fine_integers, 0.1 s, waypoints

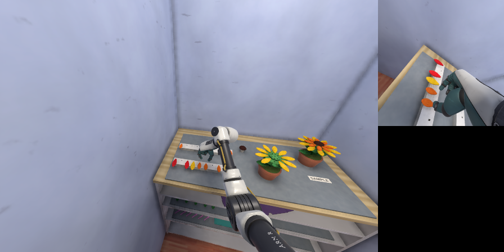R 600 -205 118, 5 -3 -100, 49 87 0, 18, tips 15 24 125, 15 70 125, 6 43 74, -10 40 66, -21 39 60. Base. Head -10 31. Camera 88 -19 678, 84 -15 -53, -17 -99 0
60026,-20547,11772,7879,29832,-299,1788,1483,2372,12489,1482,7018,12542,585,4302,7374,-1022,4026,6563,-2144,3902,5965,0,0,0,-1722,5397

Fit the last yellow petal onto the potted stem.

62305,-14452,8848,5672,30200,-234,1767,1470,2386,12489,1554,7076,12548,662,4313,7300,-1024,4016,6565,-2117,3905,5969,34,-34,3,-1574,5397
